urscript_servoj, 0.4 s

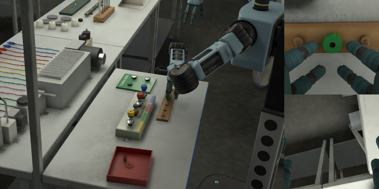R joints 112 55 -94 111 -73 98 147, 426 -205 284, 0 0 -100, 0 100 0, 112, tips 19 -66 131, 19 66 131, -19 66 131, -19 -66 131. L joints 42 60 -66 131 -119 90 -8, 334 191 46, 0 0 -100, 27 -96 0, 35, tips 19 26 131, 19 -25 131, -19 -16 129, -19 16 129. Torso joints 750. Base. Camera -331 1830 981, 40 -79 -47, -88 -48 6
servoj([1.9551, 0.9541, -1.6449, 1.9445, -1.2758, 1.7116, 2.5741]) # right
rq_move(0) # right
set_thumb([0.019, -0.066, 0.131]) # right
set_index([0.019, 0.066, 0.131]) # right
set_middle([-0.019, 0.066, 0.131]) # right
set_ring([-0.019, -0.066, 0.131]) # right
servoj([0.7340, 1.0440, -1.1502, 2.2897, -2.0788, 1.5786, -0.1459]) # left
rq_move(174) # left
set_thumb([0.019, 0.026, 0.131]) # left
set_index([0.019, -0.025, 0.131]) # left
set_middle([-0.019, -0.016, 0.129]) # left
set_ring([-0.019, 0.016, 0.129]) # left
set_torso([0.750])
set_base([0.000, 0.000, 0.0000])

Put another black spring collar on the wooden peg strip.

servoj([1.9555, 0.9540, -1.6447, 1.9455, -1.2755, 1.7118, 2.5752]) # right
servoj([0.7776, 1.2930, -1.0167, 2.3227, -1.8628, 1.5462, -0.3258]) # left
rq_move(191) # left
set_thumb([0.018, 0.023, 0.131]) # left
set_index([0.019, -0.022, 0.131]) # left
set_middle([-0.019, -0.021, 0.130]) # left
set_ring([-0.019, 0.022, 0.131]) # left
set_base([0.000, 0.000, -0.0004])
